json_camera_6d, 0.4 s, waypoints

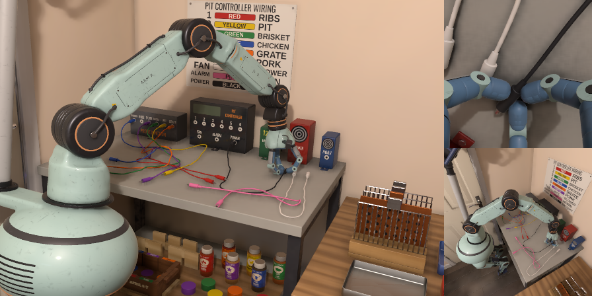R 200 81 1528, 16 96 23, -94 7 33, 12, tips 0 -17 133, 10 6 132, -12 7 132. Base. Camera 529, 4 -95 -30
{"arm": {"position": [0.200, 0.081, 1.528], "rotation": [-0.303, 0.272, -0.914, -0.940, 0.072, 0.333], "gripper": 0.012, "thumb": [0.000, -0.017, 0.133], "index": [0.010, 0.006, 0.132], "middle": [-0.012, 0.007, 0.132]}, "base": [0.000, 0.000, 0.000]}

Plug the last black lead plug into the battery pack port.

{"arm": {"position": [0.200, 0.082, 1.528], "rotation": [-0.303, 0.271, -0.913, -0.940, 0.072, 0.333], "gripper": 0.000, "thumb": [0.000, -0.005, 0.126], "index": [-0.002, -0.001, 0.123], "middle": [0.001, -0.002, 0.122]}, "base": [0.000, 0.000, 0.000]}
